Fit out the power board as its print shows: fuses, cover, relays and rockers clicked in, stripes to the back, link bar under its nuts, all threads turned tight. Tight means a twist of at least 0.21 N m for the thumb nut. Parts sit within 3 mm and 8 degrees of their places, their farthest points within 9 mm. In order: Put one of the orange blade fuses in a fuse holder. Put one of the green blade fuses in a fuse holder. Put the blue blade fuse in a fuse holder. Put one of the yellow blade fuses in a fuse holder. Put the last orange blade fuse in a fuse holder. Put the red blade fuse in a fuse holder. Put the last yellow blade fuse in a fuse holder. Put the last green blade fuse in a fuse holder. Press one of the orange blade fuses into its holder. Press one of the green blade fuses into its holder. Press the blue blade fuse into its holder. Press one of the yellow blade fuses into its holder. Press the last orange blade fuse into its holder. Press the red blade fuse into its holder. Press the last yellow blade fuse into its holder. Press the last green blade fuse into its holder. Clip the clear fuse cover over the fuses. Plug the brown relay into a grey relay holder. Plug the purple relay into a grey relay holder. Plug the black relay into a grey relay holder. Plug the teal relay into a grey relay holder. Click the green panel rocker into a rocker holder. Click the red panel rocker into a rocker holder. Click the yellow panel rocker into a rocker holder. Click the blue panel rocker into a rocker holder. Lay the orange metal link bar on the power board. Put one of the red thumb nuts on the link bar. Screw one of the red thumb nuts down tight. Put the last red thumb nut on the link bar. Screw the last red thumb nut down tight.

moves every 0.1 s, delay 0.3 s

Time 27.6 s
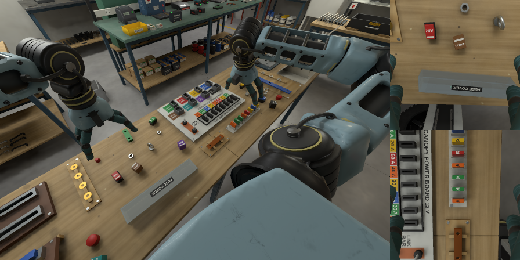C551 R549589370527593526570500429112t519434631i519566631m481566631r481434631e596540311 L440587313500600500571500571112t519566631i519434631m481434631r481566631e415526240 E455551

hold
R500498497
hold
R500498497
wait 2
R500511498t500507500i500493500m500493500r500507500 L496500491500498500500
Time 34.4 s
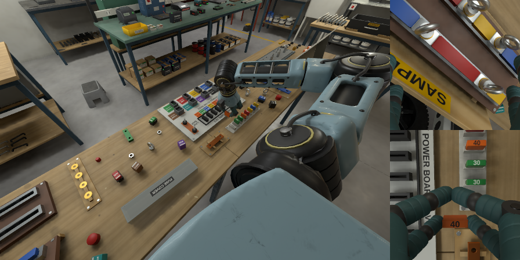C551 R536616376528593525569499428009t519486630i519511629m481521632r481479632e587550326 L380592212500600500504500600112t519566631i519434631m481434631r481566631e408558144 E455551

R472517508i500501500
R486513504m500493498r500507498
R496508501t500501500i500499500
Rm500492497r500508497
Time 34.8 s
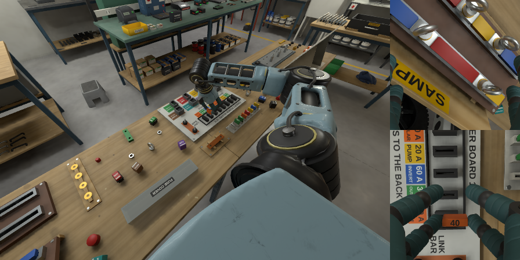C551 R519620382528593525569499427021t519481631i519518631m481521632r481479632e573562335 L381592211500600500504500600112t519566631i519434631m481434631r481566631e408558143 E455551

hold
Rm500491497r500509497
hold
Rt500505500i500495500m500494498r500506498
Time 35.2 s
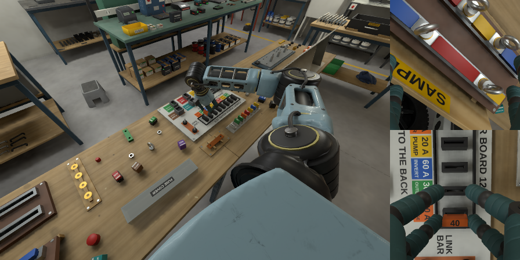C551 R517622382528593525569499428019t519482631i519518631m481520632r481479632e571563336 L381592211500600500504500600112t519566631i519434631m481434631r481566631e408558143 E455551

R501501499499500502500m500497499r500503499
R501503499498500503500m500498499r500502499
R501507499t500507497i500489495m500483494r500517494
R502511499t500517491i500474485m500467484r500533484
R502513499t500524484i500464473m500456471r500544471
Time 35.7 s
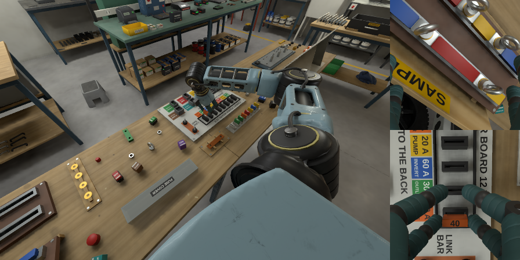C551 R517623382527593525569500428011t519486631i519514631m481521632r481479632e571563336 L381592211500600500504500600112t519566631i519434631m481434631r481566631e408558143 E455551

R501513500t500518488i500472479m500457472r500543472
R501511500t500512493i500481487m500463479r500537479
R501511500t500505496i500489493m500471486r500529486
R501509500t500499500i500498499m500480493r500520493
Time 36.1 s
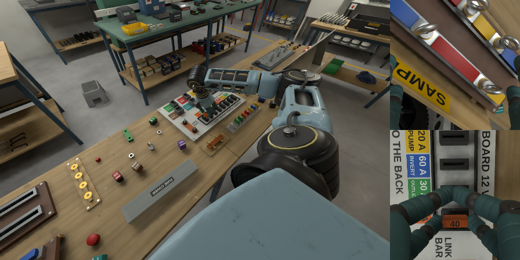C551 R518626382525594524569500428000t519494627i519504626m481519631r481481631e572563336 L380592211500600500504500600112t519566631i519434631m481434631r481566631e408558143 E455551

Rt500493502i500508502m500490497r500510497
Rt500492503i500511504m500493498r500506498
R502504501500500500500m500493498r500507498
Rt500510495i500486493m500472488r500527488
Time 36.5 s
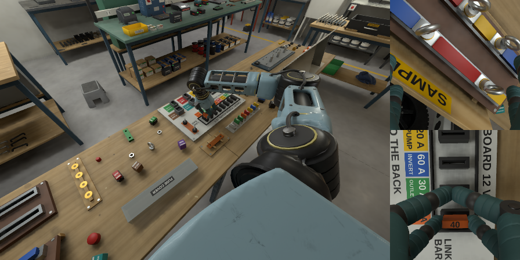C551 R517628383525594524569500428000t519491627i519504626m481520631r481480631e571564337 L380592212500600500504500600112t519566631i519434631m481434631r481566631e408558144 E455551

Rt500524486i500467477m500456473r500542473
R501500499t500520490i500473482m500461478r500539478
R501499500t500503499i500494496m500476490r500524490
R501498500t500490504i500513504m500494498r500507498
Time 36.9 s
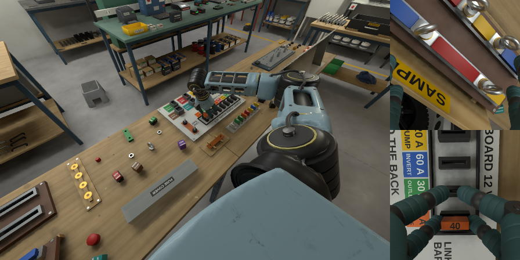C551 R518629382525594524569500428000t519491627i519505626m481520631r481480631e571564336 L380592211500600500504500600112t519566631i519434631m481434631r481566631e408558144 E455551

Rt500486505i500519506m500499500r500501500
Ri500516506
hold
Rt500499500i500503501m500496499r500504499
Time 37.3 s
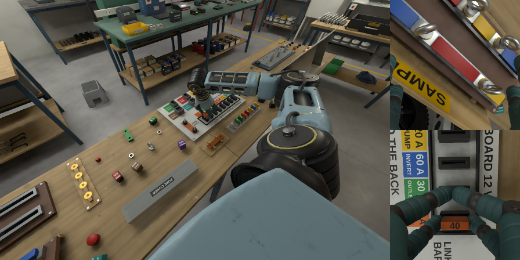C551 R518629382525594524569500428003t519488628i519508627m481520631r481480631e571564335 L380592211500600500504500600112t519566631i519434631m481434631r481566631e408558143 E455551

Rt500498500i500503500m500498499r500501499
Rt500487500i500514500m500512499r500488499
R501498499t500476500i500524500m500526498r500474498
R501491499m500525498
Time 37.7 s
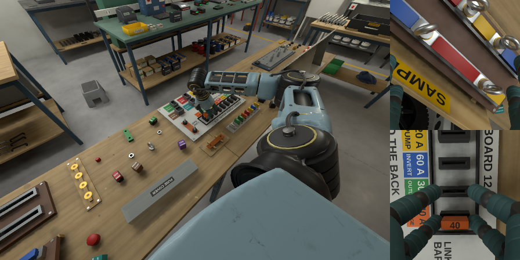C551 R518629382525594524569500428025t519479631i519521631m481521632r481479632e572564335 L381592211500600500504500600112t519566631i519434631m481434631r481566631e408558143 E455551

R500481499m500514500r500486500
R505472498t500497499m500504500r500496500
R513468497i500502500
R530474494
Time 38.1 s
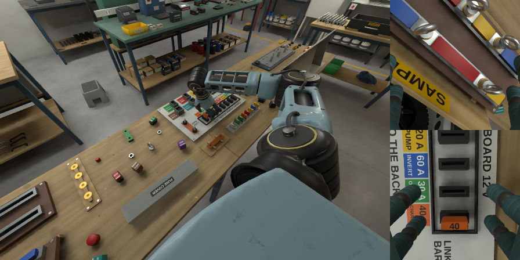C551 R518627382525594524569500428068t519457631i519541631m481543630r481457630e572563335 L381592211500600500504500600112t519566631i519434631m481434631r481566631e408558143 E455551

R548484491501500499500
R564494487t500500501
R573499485501500498500
R569505486501500498500
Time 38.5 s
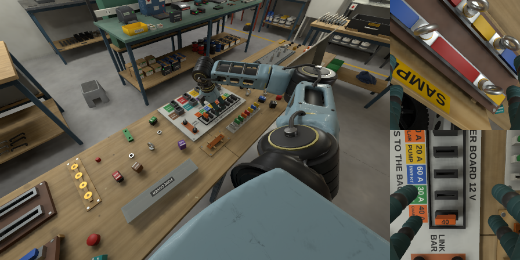C551 R524617381525594524569500428072t519456631i519544631m481545631r481455631e577559333 L381592211500600500504500600112t519566631i519434631m481434631r481566631e408558143 E455551

R557512488
R538518492
R521520496
R509516499
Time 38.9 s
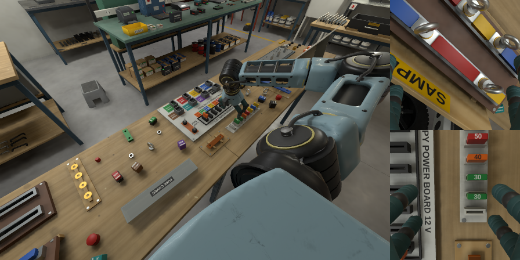C551 R550619376527593526569500428072t519456631i519544631m481545631r481456631e593543318 L380592211500600500504500600112t519566631i519434631m481434631r481566631e408558144 E455551

R503509499
hold
hold
R500500499
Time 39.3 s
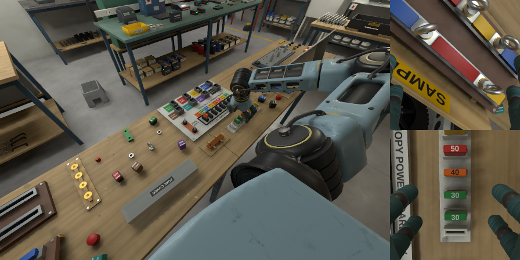C551 R556624375527593526569500428072t519456631i519544631m481545631r481456631e594541316 L380592211500600500504500600112t519566631i519434631m481434631r481566631e408558143 E455551

Ri500499500m500498501r500502501
R500503499t500511500i500488500m500487501r500513501
R500508499m500488500
R500512499t500511500i500489500m500489500r500511500
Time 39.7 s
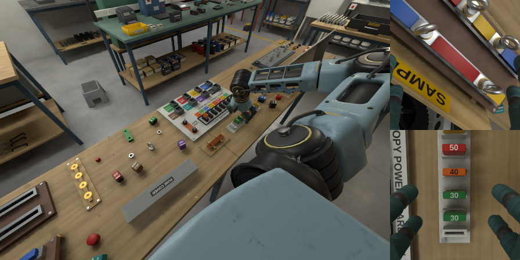C551 R556625375527593526569500428072t519456631i519544631m481545631r481456631e594541316 L380592211500600500504500600112t519566631i519434631m481434631r481566631e408558144 E455551

R500514499t500512499i500488499m500488499r500512499
R500511499t500512500i500488500m500488500r500513500
R500506499t500513500i500488500m500488500r500513500
Rt500505498i500493498m500492498r500508498
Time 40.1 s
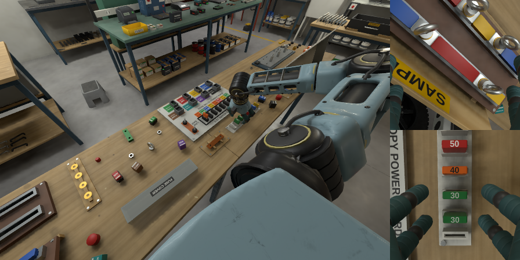C551 R556629375527593526569500428045t519470631i519531631m481531631r481470631e593543317 L380592211500600500504500600112t519566631i519434631m481434631r481566631e408558143 E455551

R501500499t500518493i500473489m500473489r500526489
R501493499t500506498i500492498m500491497r500510497
R501483499t500515495i500479491m500473489r500527488
R497470501t500519490i500474483m500459475r500541474
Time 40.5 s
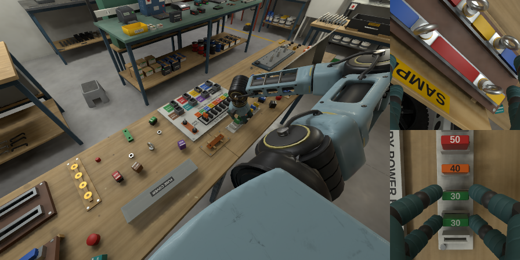C551 R555630375527593526569500428023t519481630i519520630m481521631r481480631e593543318 L380592211500600500504500600112t519566631i519434631m481434631r481566631e408558143 E455551

R491461503t500516492i500477486m500462478r500539477
R478465508t500489505i500514507m500498501r500502501
R462478514t500488505i500515507m500497501
R448491521
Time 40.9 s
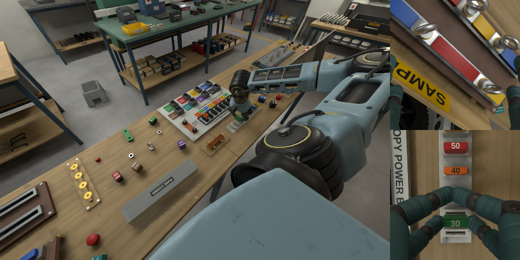C551 R554621376527593526569500428000t519493626i519503625m481519630r481481631e594541316 L380592211500600500504500600112t519566631i519434631m481434631r481566631e408558143 E455551

R438498526i500508502m500495500r500504499
R441506524m500494499r500505499
R450514519501500500500r500506499e459533529
R467518511m500493498r500507498e470521518
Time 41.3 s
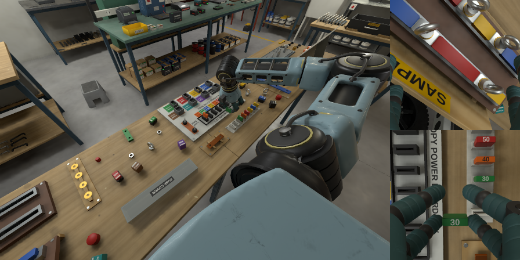C551 R538616383527593525569500428019t519482631i519517631m481521632r481479632e586551327 L380592211500600500504500600112t519566631i519434631m481434631r481566631e408558144 E455551

R482514505t500501500i500499500
R493509501m500492498r500508498
R499504500m500492497r500508497
Rm500491497r500509497
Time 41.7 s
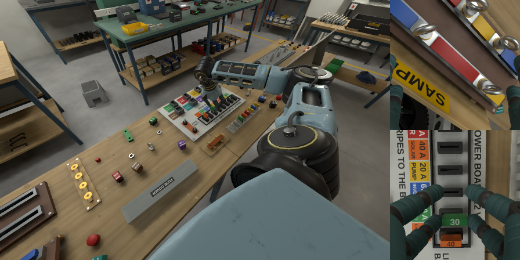C551 R524621388527593525569499428020t519482631i519518631m481521632r481479632e574561334 L381592211500600500504500600112t519566631i519434631m481434631r481566631e408558143 E455551

hold
Rm500490497r500510497
Rt500502500i500499500m500491497r500509497
R501501499t500505498i500493498m500489496r500511496
R501503499499500501500t500516493i500475488m500472487r500528487
